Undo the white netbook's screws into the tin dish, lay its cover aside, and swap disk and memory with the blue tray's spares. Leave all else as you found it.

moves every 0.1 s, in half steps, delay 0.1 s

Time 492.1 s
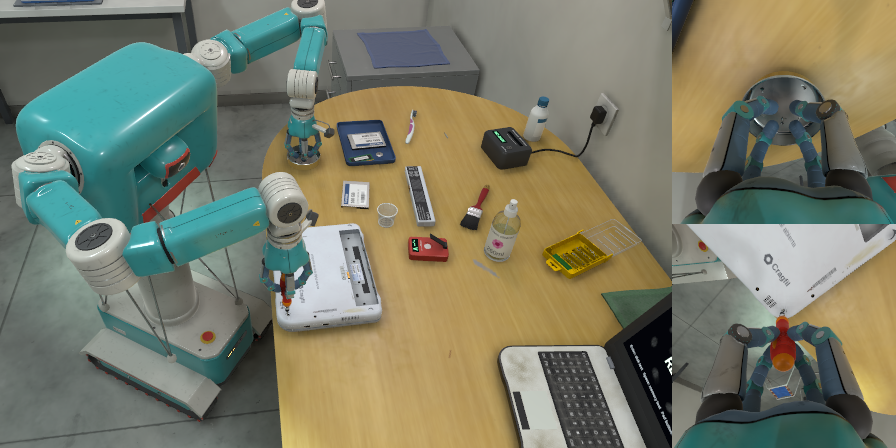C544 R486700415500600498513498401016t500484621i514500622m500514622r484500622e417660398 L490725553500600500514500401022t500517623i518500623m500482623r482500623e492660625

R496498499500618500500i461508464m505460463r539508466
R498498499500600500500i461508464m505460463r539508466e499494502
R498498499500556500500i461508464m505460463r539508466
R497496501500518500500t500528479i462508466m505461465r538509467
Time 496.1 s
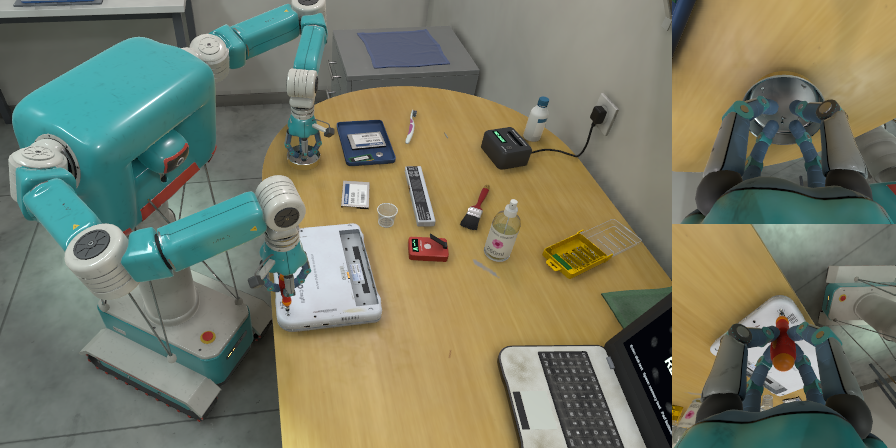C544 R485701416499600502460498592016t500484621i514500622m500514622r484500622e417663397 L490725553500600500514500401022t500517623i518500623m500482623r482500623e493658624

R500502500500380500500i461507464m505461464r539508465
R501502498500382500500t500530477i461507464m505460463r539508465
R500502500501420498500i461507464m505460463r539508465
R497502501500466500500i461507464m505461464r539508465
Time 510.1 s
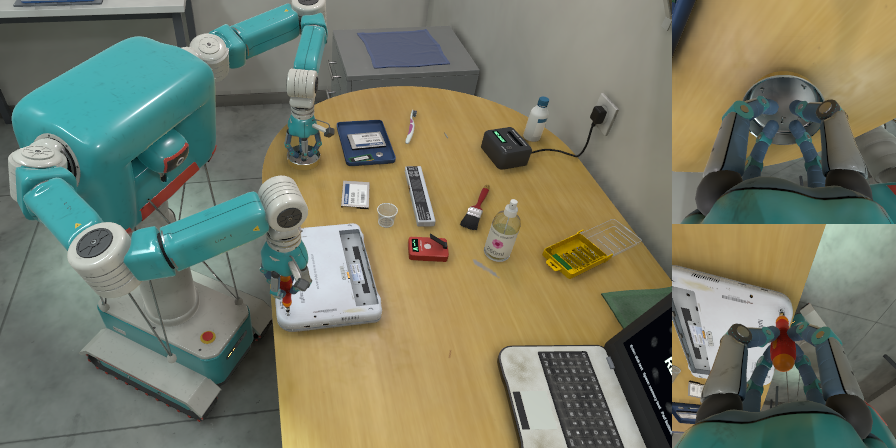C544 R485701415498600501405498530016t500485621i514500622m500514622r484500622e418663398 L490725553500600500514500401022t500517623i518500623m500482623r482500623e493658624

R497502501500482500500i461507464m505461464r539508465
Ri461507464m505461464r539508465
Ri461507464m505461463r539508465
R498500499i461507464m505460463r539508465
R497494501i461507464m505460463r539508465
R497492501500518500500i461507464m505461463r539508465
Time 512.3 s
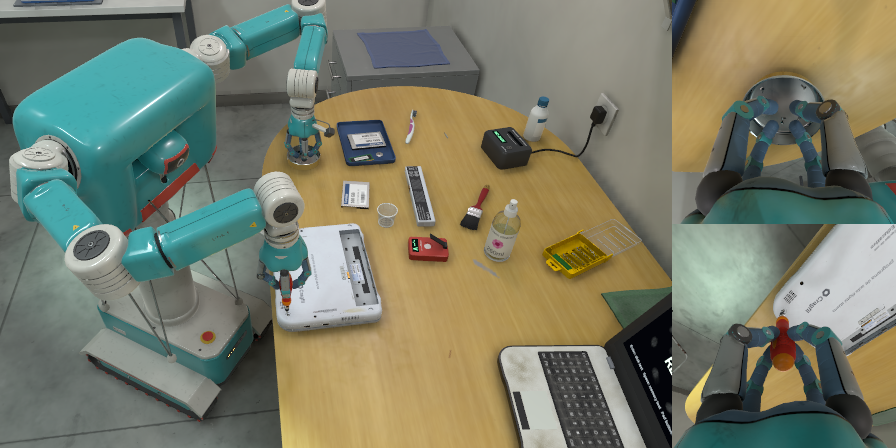C544 R486700416502600499600498497016t500484621i514500622m500514622r484500622e417663397 L490725553500600500514500401022t500517623i518500623m500482623r482500623e492658624

R500496500500618500500i461507464m505460463r539508465
R500498500500616500500i461507464m505461463r539508465
R501498498500618500500i461507464m505460463r539508465
R499498497500618500500i461507464m505460462r539508465e501494503
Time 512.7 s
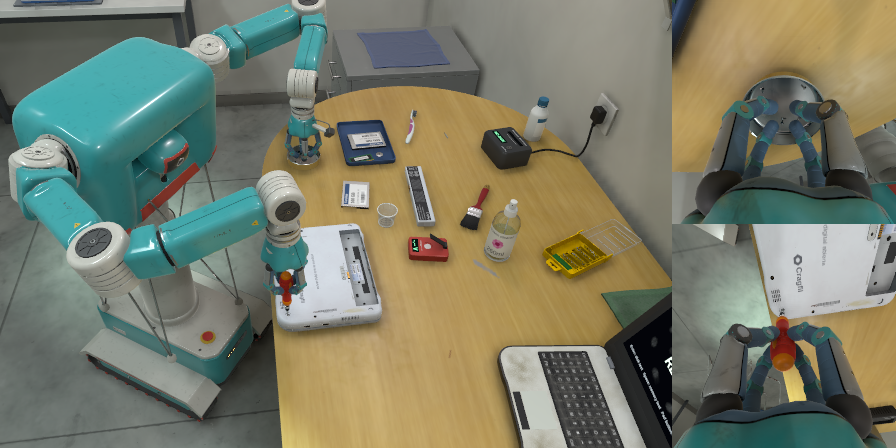C544 R486700416501600498562498422016t500484621i514500622m500514622r484500622e417662398 L490725553500600500514500401022t500517623i518500623m500482623r482500623e493658624

R496496499500618500500i461507464m505460462r539508465
R496496499500618500500i461507464m505460463r539508465
R498498499502618501500i461507464m505461463r539508465
R499496497500600500500i461507464m505460463r539508465
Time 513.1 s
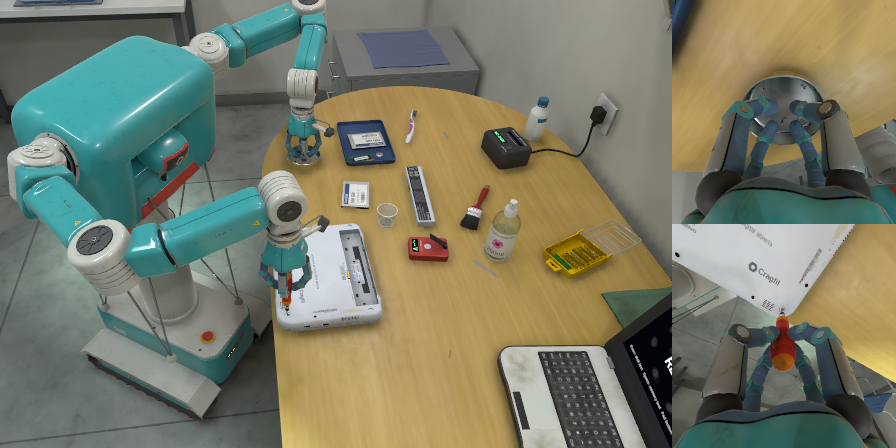C544 R486700415499600498480498402016t500484621i514500622m500514622r484500622e418662398 L490725553500600500514500401022t500517623i518500623m500482623r482500623e493657624

R498496499500554500500i461507464m505460462r539508465
Rt500529478i462507466m505461464r538508467
R497498501500502500500t500524484i468509475m506467474r533510476
R497496501t500523485i470509478m507469476r530510479
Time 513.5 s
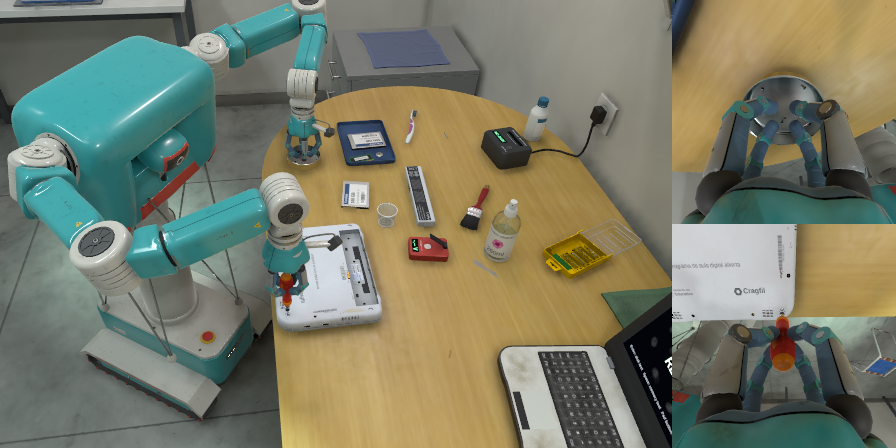C544 R486700415498600499438498421016t500484621i514500622m500514622r484500622e418662398 L490725553500600500514500401022t500517623i518500623m500482623r482500623e493657624

Ri470509478m506465472r530510479
R499496502i470509478m506464470r530510479
R499500502i470509478m506464470r530510479
R499502502t500523485i470509478m506464470r530510479
R499504502i470509478m506464470r530510479
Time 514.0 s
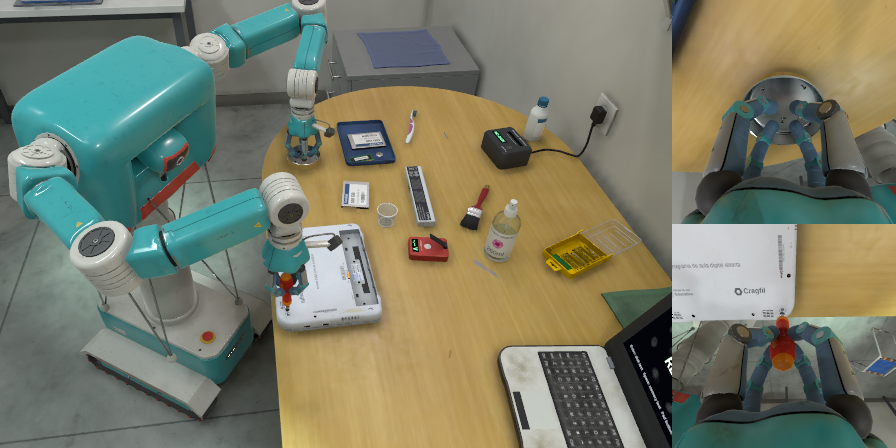C544 R486700415498600499438498421017t500484622i514500622m500514622r484500622e418662398 L490725553500600500514500401022t500517623i518500623m500482623r482500623e493657624

R499504502500482500500i470509478m506464470r530510479
R499504502500438500500t500524484i468508476m506463468r532509477e496496499
R499504502500400500500t500527481i465508471m505461463r535508472
R499504502500384500500t500529478i462507466m504459458r538508468
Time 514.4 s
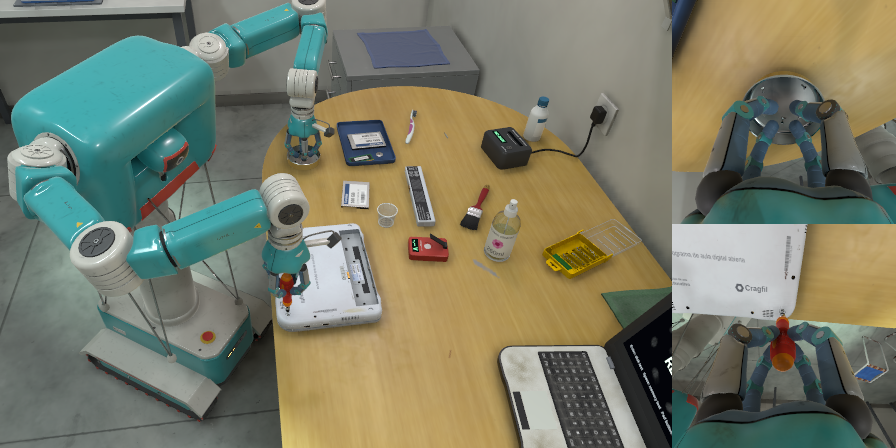C544 R486701415499600498455498411017t500484622i514500622m500514622r484500622e418662398 L490725553500600500514500401022t500517623i518500623m500482623r482500623e493657624

R499502502500380500500t500530476i461507464m504459458r539507465
R499502502500380500500i461507464m505460462r539507465
R497502503501380498500i461507464m505461464r539507465
R497502503501380498500i461507464m505461464r539507465
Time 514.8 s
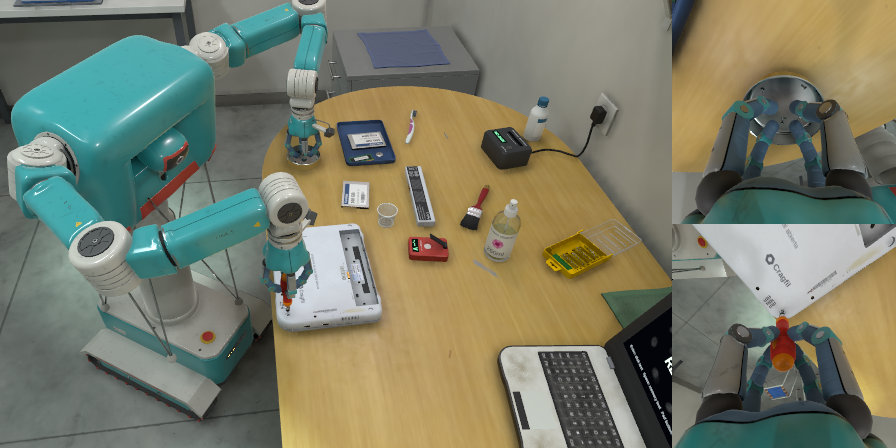C544 R487701416500600498538498407016t500484621i514500622m500514622r484500622e418663398 L490725553500600500514500401022t500517623i518500623m500482623r482500623e493657624

R497502501500380500500i461507464m505461463r539507465e494498493
R497502501500380500500i461507465m505460463r539507466
R495502502500380500500i461507464m505460463r539507466
R496502500500382500500t500530477i461507464m505461464r539507466
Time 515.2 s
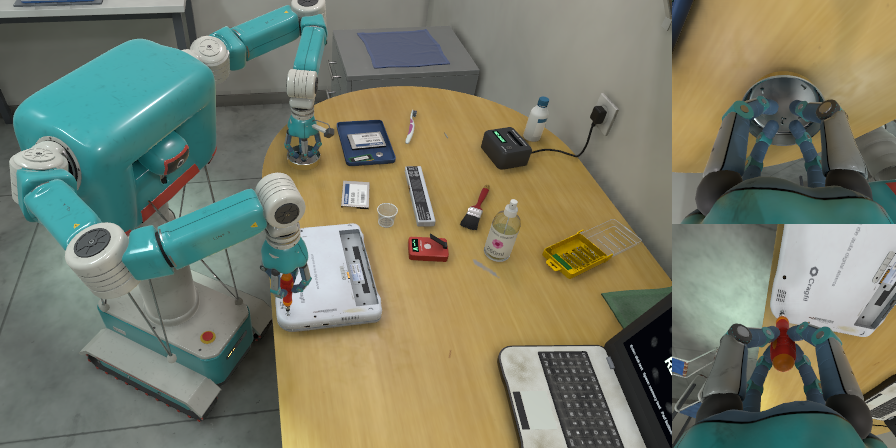C544 R486701416502600499595498470016t500485621i514500622m500515622r484500622e417663397 L489725553500600500514500401022t500517623i518500623m500482623r482500623e492659624

R496502500498380499500i461507464m505461464r539507466
R496502500500380500500i461507464m505461463r539508466e496500499
R496502500500380500500i461507464m505460462r539508465
R496502499501382498500i461507464m505460463r539508466
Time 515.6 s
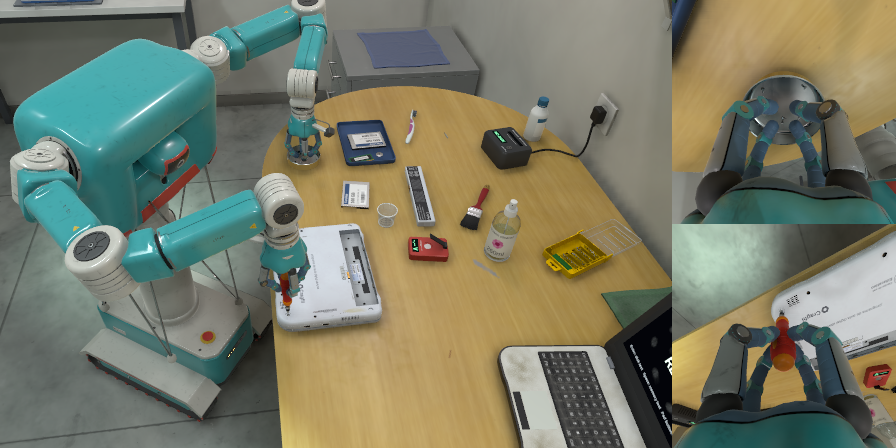C544 R486701416502600501584498554016t500485621i514500622m500515622r484500622e416663397 L490725553500600500514500401022t500517623i518500623m500482623r482500623e492658624

R496502499500382500500i461507464m505461464r539508466
R496502499500382500500i461507464m505461464r539508466
R498502499500380500500i461507464m505461463r539508465e501498503
R498502499500382500500i461507464m505460463r539508466
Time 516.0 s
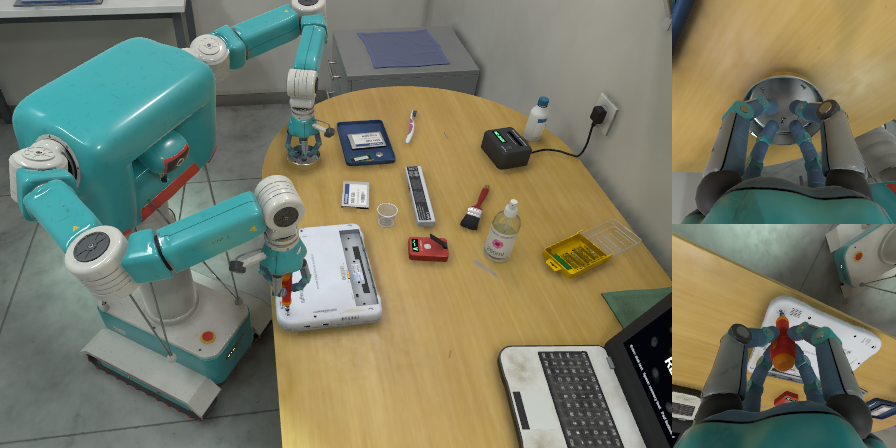C544 R485701416500600503513497599016t500485621i514500622m500515622r484500622e417664397 L490725553500600500514500401022t500517623i518500623m500482623r482500623e493658624

R498502499501382498500i461507464m505460463r539508465
R499502497501382498500i461507464m505461463r539508465
R501502498498382499500i461507464m505461463r539508465
R500502500498380499500i461507464m505461463r539508465e501496503
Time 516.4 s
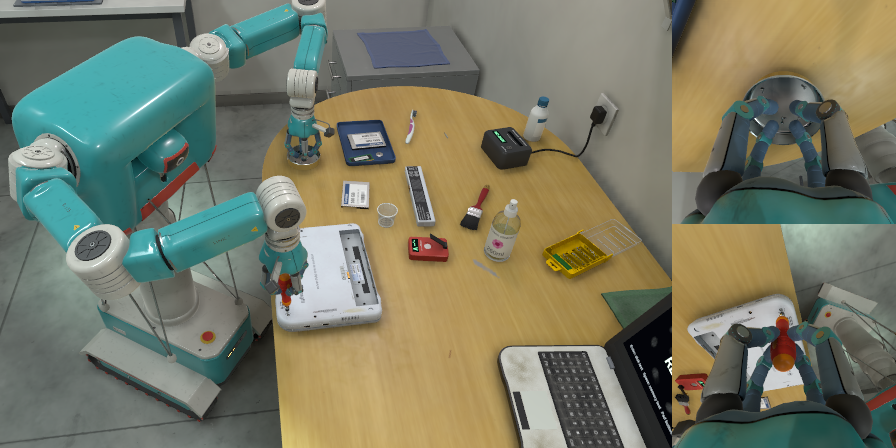C544 R485701416499600502433497574016t500485621i514500622m500515622r484500622e417663397 L490725553500600500514500401022t500517623i518500623m500482623r482500623e493658624

R500502500500400500500i461507464m505461463r539508465
R498502499500444500500i461507464m505461463r539508465
Ri461507464m505461463r539508465
Ri461507464m505461463r539508465
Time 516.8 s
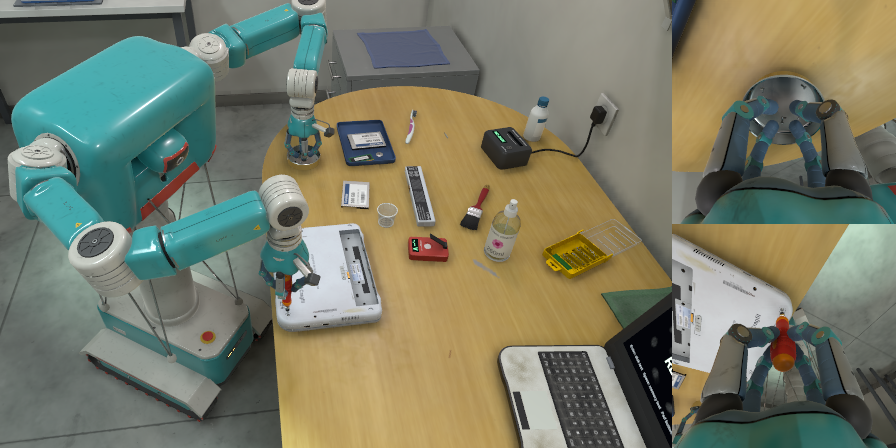C544 R485701415498600500401498515016t500485621i514500622m500515622r484500622e418663398 L490725553500600500514500401022t500517623i518500623m500482623r482500623e493658624

Rt500529477i461507464m505461463r539508465
R498500499i461507464m505461463r539508465
R498496499i461507464m505460463r539508465
R498492499500520500500i461507465m505460463r539508466
R498492499500564500500t500526482i465508471m506464469r536509472
R497492501500600500500t500522486i470509478m507469477r530510480
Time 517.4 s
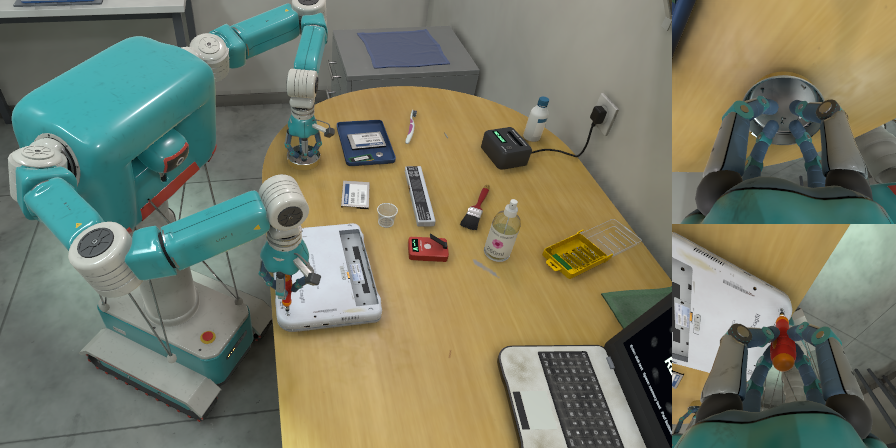C544 R485700415498600501402498519016t500485621i514500622m500514622r484500622e418663398 L490725553500600500514500401022t500517623i518500623m500482623r482500623e493658624

R497494503500616500500t500524484i468508476m506466472r532509477
R499496504500618500500t500527481i465508471m505460462r535508472e495494496
R499496502500618500500t500529478i462507466m504458457r538508467
R499496502501616503500t500530476i461507464m504458458r540507465
